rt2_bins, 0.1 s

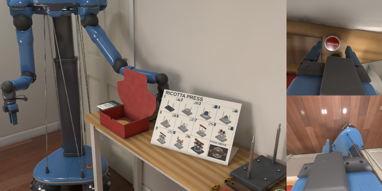R 426 -243 19, 0 1 -100, -77 -64 0, 26. L 416 697 56, -13 20 -97, 84 54 0, 80. Base. Camera 2238 450 841, -94 5 -35, 5 100 -1

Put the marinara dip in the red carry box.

0 128 128 128 128 128 128 186 127 127 127 128 128 128 38 128 128 128
